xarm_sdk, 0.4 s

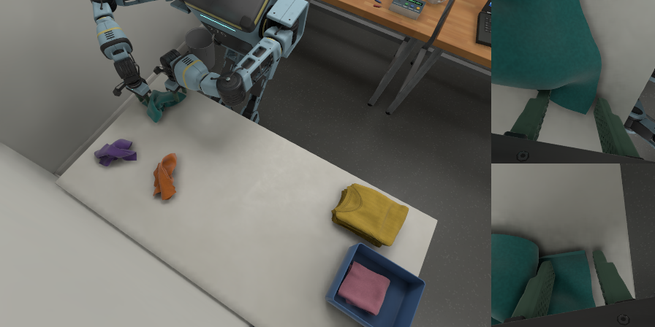R 510 -205 820, 0 7 -100, -2 -100 -7, 44. L 392 -87 822, 5 1 -100, -100 -7 -5, 50. Base. Camera 943 617 1898, -35 -22 -91, -54 84 1
right.set_servo_cartesian([509.6, -205.3, 820.1, -176.0, 0.1, -1.1])
right.set_gripper_position(342)
left.set_servo_cartesian([392.2, -87.2, 822.0, -177.0, 0.1, -85.7])
left.set_gripper_position(384)
base.move(0.0, 0.0, 0.0)

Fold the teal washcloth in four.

right.set_servo_cartesian([509.7, -204.3, 817.7, -176.0, 0.1, -1.1])
left.set_servo_cartesian([392.2, -87.2, 819.3, -177.0, 0.1, -85.7])
base.move(0.0, 0.1, 0.0)
